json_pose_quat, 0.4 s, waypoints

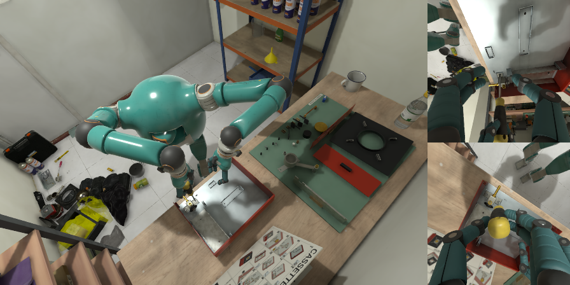R 471 73 195, -3 -6 -100, -91 41 0, 23, tips 0 -22 145, 12 17 146, -12 20 146. L 428 192 142, 11 -35 -93, 96 27 1, 46, tips 0 32 145, 12 -31 147, -12 -31 146. Base. Camera 820 223 972, -56 -1 -83, 17 98 -13
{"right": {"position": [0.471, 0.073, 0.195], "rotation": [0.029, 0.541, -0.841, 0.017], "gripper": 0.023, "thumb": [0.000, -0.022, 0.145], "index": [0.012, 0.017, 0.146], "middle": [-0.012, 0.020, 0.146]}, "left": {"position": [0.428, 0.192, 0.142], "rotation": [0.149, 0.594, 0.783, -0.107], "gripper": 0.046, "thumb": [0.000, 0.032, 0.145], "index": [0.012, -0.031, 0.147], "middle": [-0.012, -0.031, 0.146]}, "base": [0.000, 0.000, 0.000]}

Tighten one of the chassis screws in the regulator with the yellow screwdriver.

{"right": {"position": [0.470, 0.073, 0.194], "rotation": [0.029, 0.327, -0.945, 0.013], "gripper": 0.007, "thumb": [0.000, 0.015, 0.124], "index": [0.012, -0.013, 0.130], "middle": [-0.012, -0.009, 0.132]}, "left": {"rotation": [0.152, 0.596, 0.781, -0.110], "gripper": 0.045, "middle": [-0.012, -0.030, 0.146]}}
